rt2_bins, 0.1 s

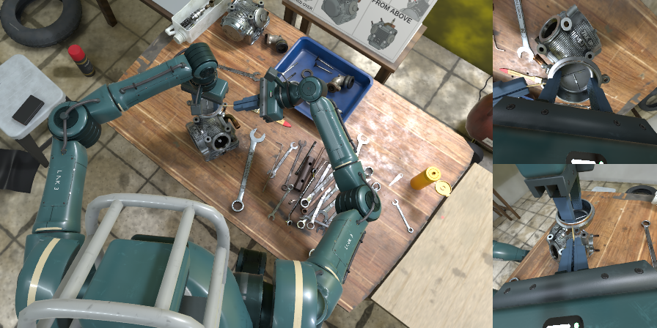R 545 -55 167, -8 87 -48, 100 10 1, 1. L 544 33 161, 1 2 -100, 26 97 2, 46. Base. Camera 76 -118 1098, 31 2 -95, 12 -99 2

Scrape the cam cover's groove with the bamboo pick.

0 128 128 128 128 128 128 255 127 128 128 128 128 85 140 128 128 128
